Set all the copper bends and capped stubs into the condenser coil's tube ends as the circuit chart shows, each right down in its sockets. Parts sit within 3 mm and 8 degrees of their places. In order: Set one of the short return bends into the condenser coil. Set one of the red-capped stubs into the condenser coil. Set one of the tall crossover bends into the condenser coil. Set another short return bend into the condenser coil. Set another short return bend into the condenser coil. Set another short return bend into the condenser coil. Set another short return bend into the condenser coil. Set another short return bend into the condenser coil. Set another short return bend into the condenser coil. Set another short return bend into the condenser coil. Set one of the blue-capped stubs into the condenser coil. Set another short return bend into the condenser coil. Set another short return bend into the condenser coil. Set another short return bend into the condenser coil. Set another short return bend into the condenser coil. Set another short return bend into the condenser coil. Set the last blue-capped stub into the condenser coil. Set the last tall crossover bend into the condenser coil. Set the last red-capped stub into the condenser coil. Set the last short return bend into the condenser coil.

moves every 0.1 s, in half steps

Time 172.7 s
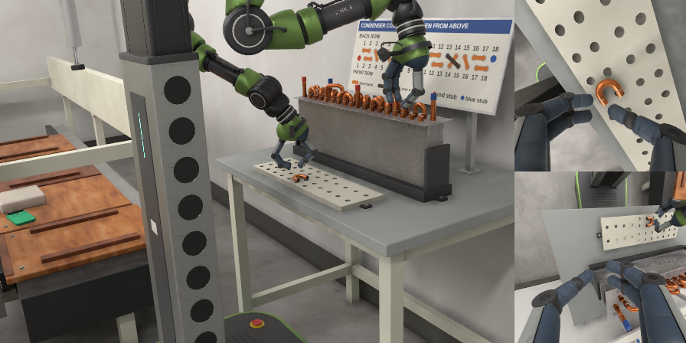C517 R577561563486595527456469584018t500482645i512517646m488517647e493516554 L518620630500600500599500490018t500518629i512483630m488483630e437515663

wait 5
L500500500
hold
hold
hold
L497512500500498500500
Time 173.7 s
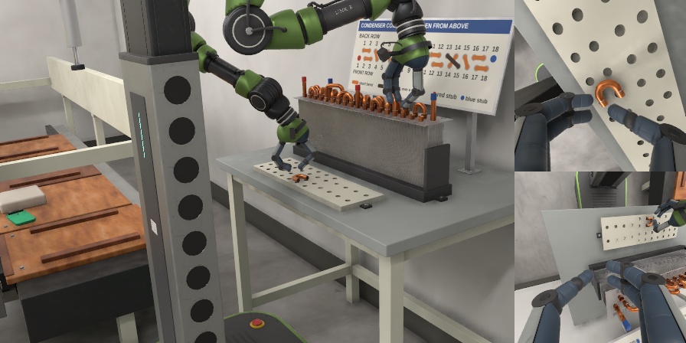C517 R577561563486595527456469584018t500482645i512517646m488517646e493516554 L519621630500600500599500490018t500518629i512483630m488483630e437515662

L497522500
L497530500
L499532499
L499528499
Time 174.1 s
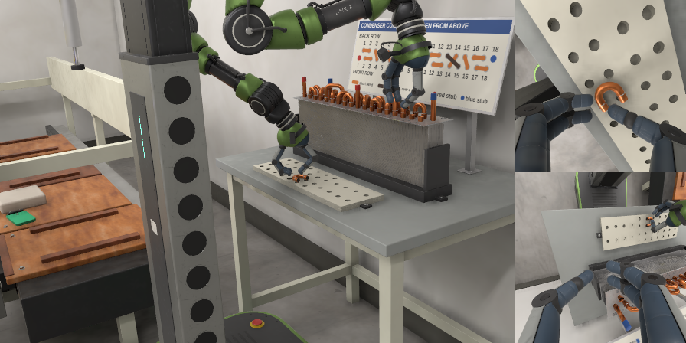C517 R577561563486595527456469584018t500482645i512517646m488517646e493516554 L518624630500600500600500491018t500518629i512483630m488483630e439516661

L500524500
L500518500
L499514501
L497510500
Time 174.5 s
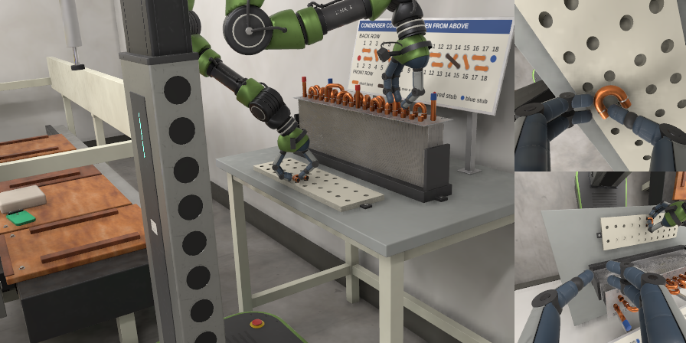C517 R577561563486595527456469584018t500482645i512517646m488517647e493516554 L519628630500600500600500491018t500518629i512483630m488483630e442516660

hold
hold
hold
hold
Lt500496500i500505500m500505500
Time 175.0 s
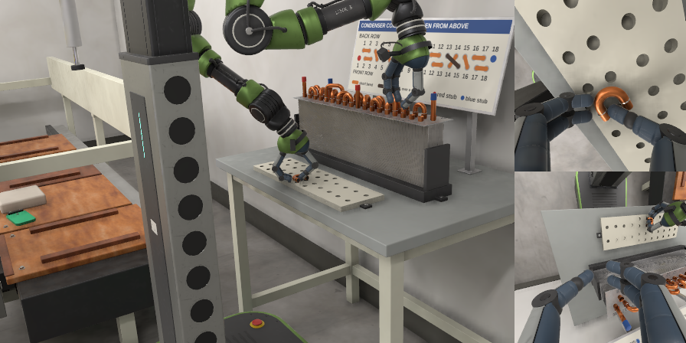C517 R577561563486595527456469584018t500482645i512517646m488517647e493516554 L518629630500600500600500491018t500518629i512483630m488483630e442516660

hold
Lt500496500i500505500m500505500
Lt500501500i500502500m500505500
Li500499500m500505500
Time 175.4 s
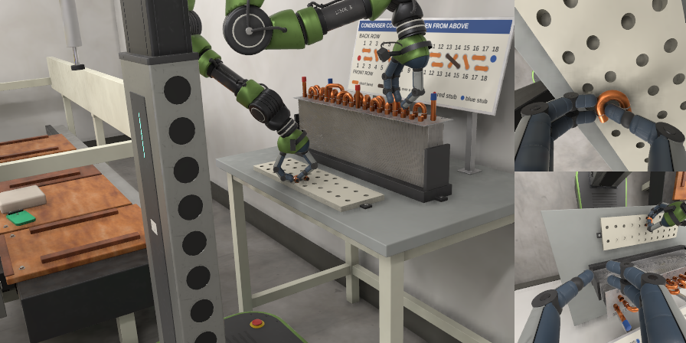C517 R577561563486595527456469584018t500482645i512517646m488517646e493516554 L518629630500600500600500491009t500515629i512487631m488489631e442516660

Lt500501500i500499500m500505500
Lm500505500
Li500502499m500500499
Lt500497498i500503498m500501498
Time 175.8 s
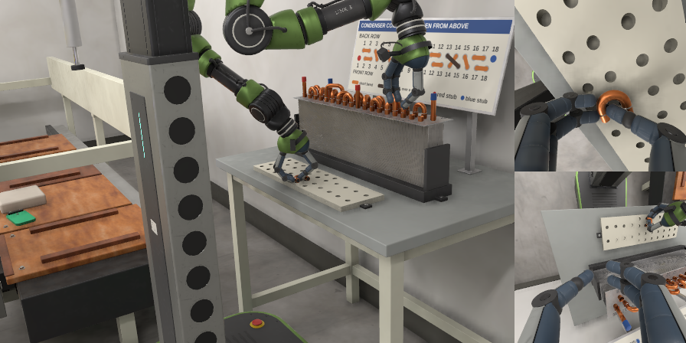C517 R577561563486595527456469584018t500482645i512517646m488517646e493516554 L518628630500600500600500491009t500516629i512487631m488493631e442516660

Lt500496498
Li500502499
hold
Lm500502499
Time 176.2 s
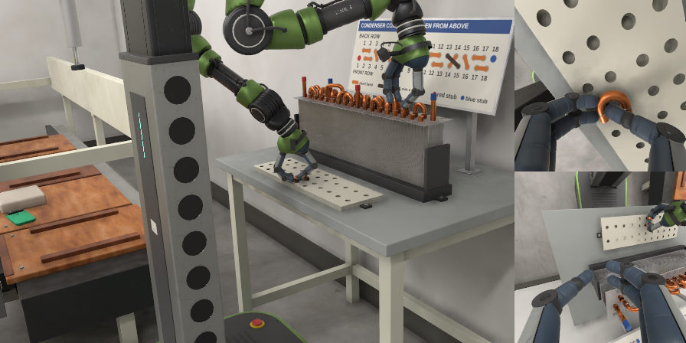C517 R577561563486595527456469584018t500482645i512517646m488517647e493516554 L518629630500600500600500491007t500514628i512489629m488492630e442516660

hold
hold
Lt500499500i500501500
hold
hold
Lm500502500
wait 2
L499496501
L500490500
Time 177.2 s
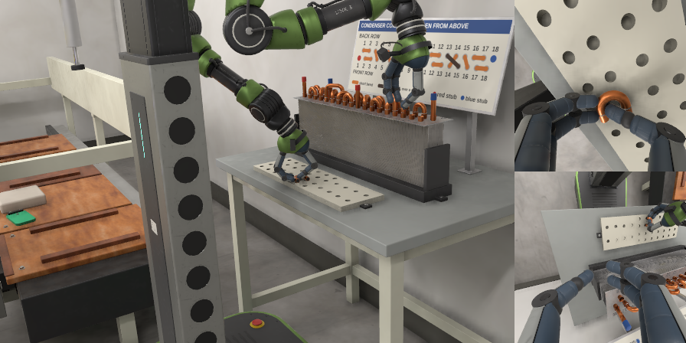C517 R577561563486595527456469584018t500482645i512517646m488517647e493516554 L518628630500600500600500491007t500515629i512489630m488492631e442516660

L500484500
L499478499i500501500m500502499
L497476500
L497474500
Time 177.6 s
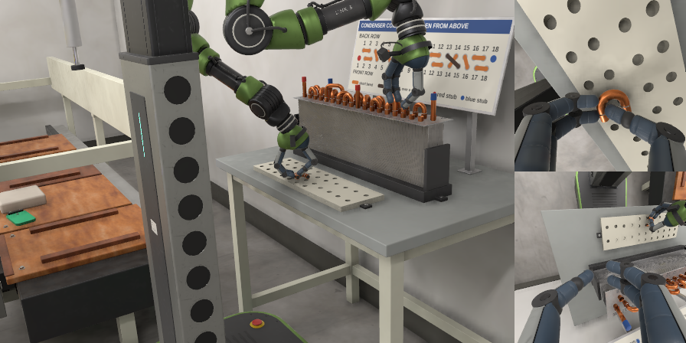C517 R577561563486595527456469584018t500482645i512517646m488517647e493516554 L518625630500600500600500491006t500514629i512489630m488492631e440516661

R497496500 L497470503497494500500
R497492500 L497466503494488503500i500502499
R497490500503500500500 L494470503490478507500
R499490501506498503500 L490476501484468509500m500503498
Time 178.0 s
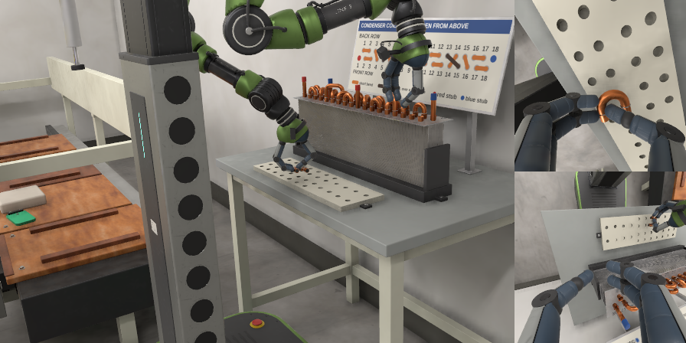C517 R577560563486595528456469584018t500482645i512517646m488517647e493516554 L518621631498600497600502498006t500514629i512490630m488492631e437515662

R497492506508494503500 L490482498480460513500t500498499
R495492510511492506500 L489484497477456513500
R491492514511492506500 L490484495477454513500
R489492518512492508500 L490486495477454513500
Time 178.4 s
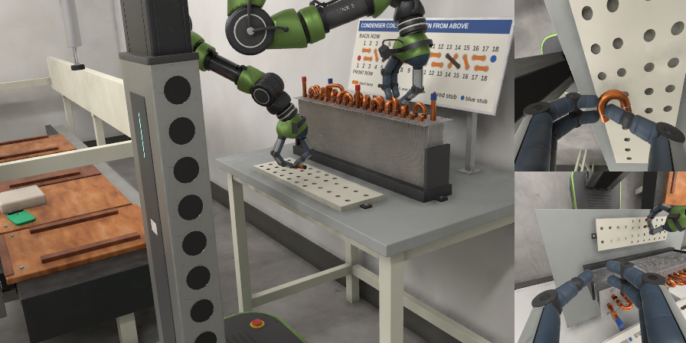C517 R577559564482593532454464581018t500482645i512517646m488517647e494517554 L517618630494599485598509517006t500514629i512490630m488492631e435515661

R485492522512490508500 L492486494477454513500
R483492526512490508500 L493486493477456513500
R482492530511490506500 L495484491477456513500
R480492535511492506500 L496484490477456513500
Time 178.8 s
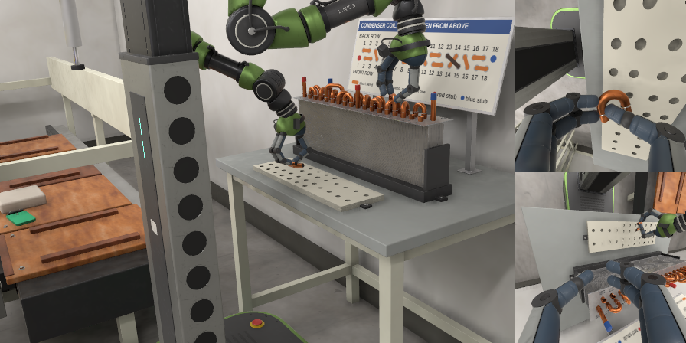C517 R575558568477590536451457576018t500482645i512517646m488517647e494517554 L515616629492596472590519538006t500514629i512490630m488492631e434515660

R477492537511492506500 L499482490477456513500
R477492540511492506500 L499482490477454513500
R477492540511492506500 L499480490477454513500
R477492540511492506500 L502480490476454512500
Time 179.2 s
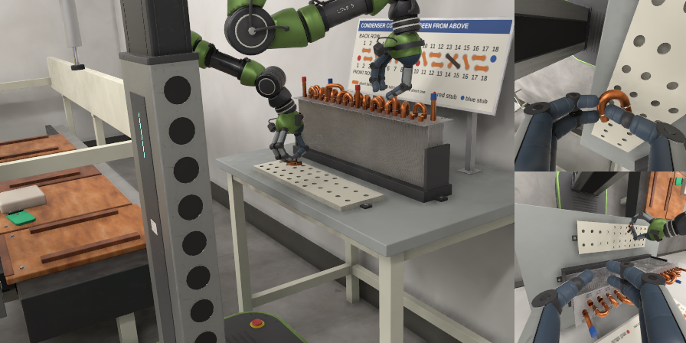C517 R571557575472587541449451571018t500482645i512517646m488517647e494517554 L515613627494590456575533558006t500514629i512490630m488492631e433514659

R476494542511494506500 L505478490476456512500
R476494542511494506500 L506478492474456513500
R476494542510494505500 L506478492475456515500
R476492542510494505500 L507476493475456515500
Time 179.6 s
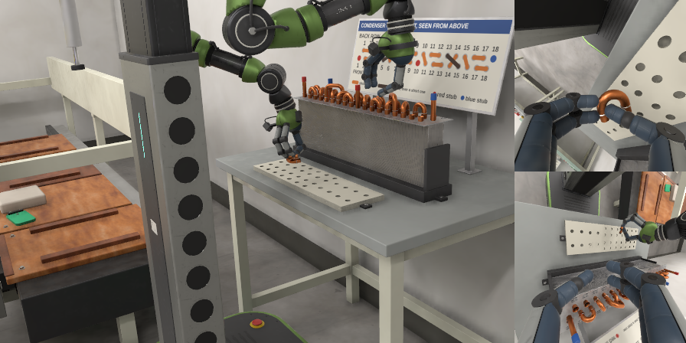C517 R568556581469584544449446567018t500482645i512517646m488517647e493516553 L516610625499584445559545567006t500514629i512490630m488492631e432514658

R477492540510494505500 L507476493477456513500
R476492542510494505500 L507476493477456513500
R477494540510494505500 L510476493477456513500
R476494542510494505500 L512474495475454515500
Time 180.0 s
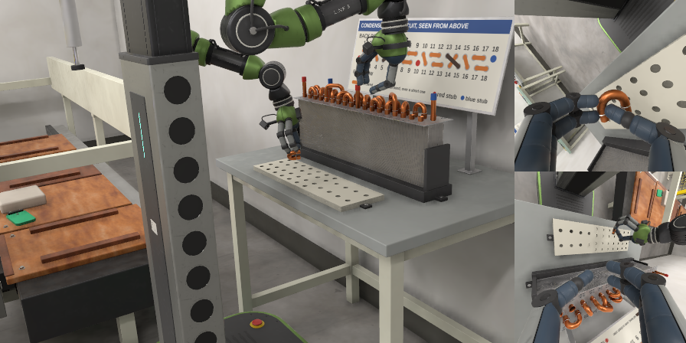C517 R565555588465581547448442562018t500482645i512517646m488517646e493516552 L518606624507577436539557573006t500514629i512490630m488492631e431514656

R476494542510494505500 L513474496475454515500
R476494542508494506500 L514472498475456515500
R476494542508494506500 L516472499475456515500
R477494540508494503500 L516472499475456515500
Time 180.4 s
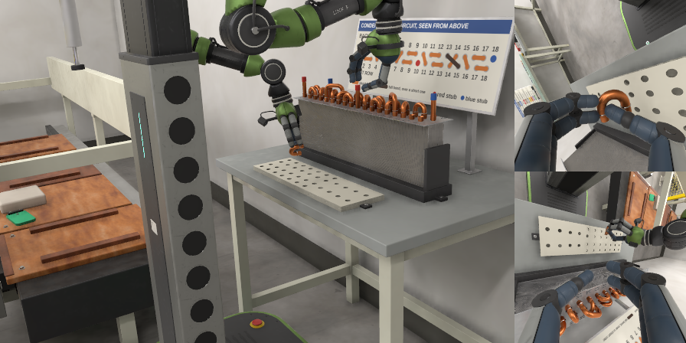C517 R561554595461578549447437557018t500482645i512517646m488517647e493516551 L521601623519568429513570570006t500514629i512490630m488492631e430514655

R477494540508494503500 L515472502475456515500
R476494542510494505500 L515472502474456516500
R476494542510494505500 L515472505474458516500
R476496542510494505500 L517470506474458516500
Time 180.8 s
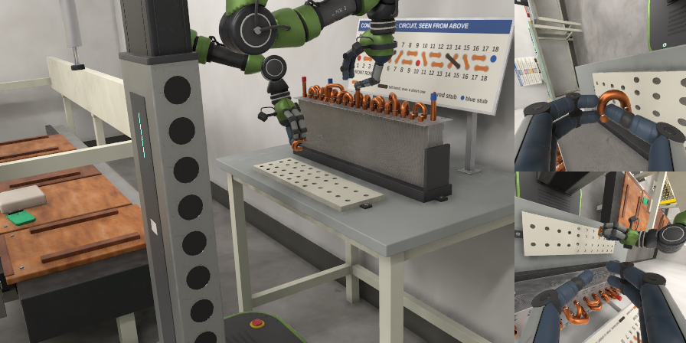C517 R557553602458574552447434552018t500482645i512517646m488517647e493516550 L524597624531560426491579561006t500514629i512490630m488492631e430514653

R476496542510494505500 L517470506475458518500
R476496542510494505500 L517470506475458518500
R476496542510492505500 L517470509475458518500
R477496540508492506500 L517470509474458519500
